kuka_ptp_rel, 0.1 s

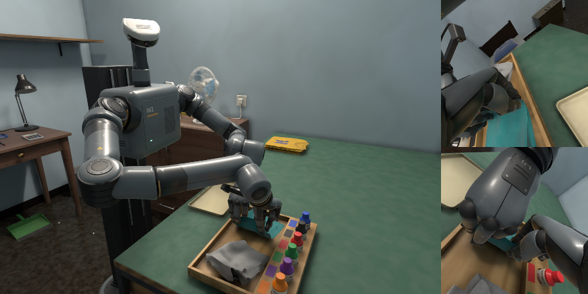R joints 48 57 -52 100 92 -58 -36, 575 -125 47, 1 0 -100, 22 98 0, 0, tips 17 35 125, 24 51 125, 6 51 125, -14 43 56. L joints 49 24 -56 101 66 -67 -17, 484 -117 48, -1 1 -100, -3 100 1, 0, tips 16 -38 124, 24 -52 125, 6 -51 125, -14 -42 56. Torso joints 595. Base. Camera 729 -789 536, -39 86 -33, 91 41 0

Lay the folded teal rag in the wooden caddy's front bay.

R: PTP_REL {A1 -0.60, A2 0.45, A3 0.34, A4 -0.25, A5 0.48, A6 -0.02, A7 -1.05}
L: PTP_REL {A1 0.28, A2 -1.11, A3 -0.55, A4 -1.22, A5 -0.46, A6 0.48, A7 0.08}
